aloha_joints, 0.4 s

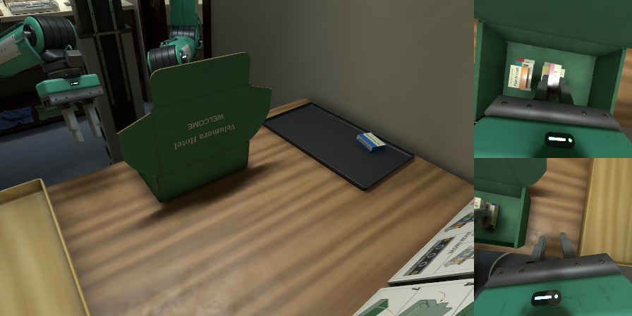R joints -7 17 -18 126 2 -87 4, 456 -211 911, 47 0 -88, 31 -94 17, 30. L joints 3 -4 -34 97 -15 -82 33, 501 4 828, 41 -1 -91, -1 -100 0, 21. Torso joints 795. Base. Camera 1086 -279 1279, -64 48 -61, 58 81 4
[0.057, -0.073, -0.591, 1.699, -0.256, -1.427, 0.571, 0.19, -0.124, 0.294, -0.317, 2.193, 0.041, -1.523, 0.067, 0.28, 0.795, 0.000, 0.000, 0.000]

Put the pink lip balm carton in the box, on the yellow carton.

[0.052, -0.070, -0.589, 1.674, -0.255, -1.395, 0.579, 0.14, -0.124, 0.294, -0.316, 2.193, 0.042, -1.522, 0.067, 0.28, 0.795, 0.000, 0.000, 0.000]
